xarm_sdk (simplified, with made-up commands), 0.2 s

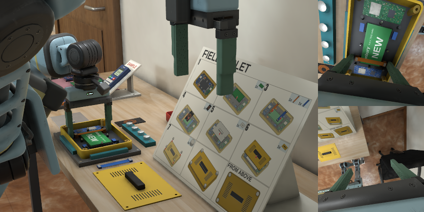R 364 -404 1102, -1 -1 -100, 0 -100 1, 110. L 407 289 794, 0 0 -100, -100 0 0, 96. Base. Camera 21 -1011 1283, 40 87 -31, 90 -43 -3
right.set_servo_cartesian([364.4, -403.9, 1101.7, 179.7, 0.5, -0.1])
right.set_gripper_position(850)
left.set_servo_cartesian([406.5, 288.8, 793.7, 179.7, 0.3, -89.8])
left.set_gripper_position(741)
base.move(0.0, 0.0, 0.0)

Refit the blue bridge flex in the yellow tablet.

right.set_servo_cartesian([364.5, -403.9, 1101.6, 179.7, 0.5, -0.1])
left.set_servo_cartesian([405.9, 288.0, 798.7, 179.8, 0.3, -89.8])
left.set_gripper_position(787)
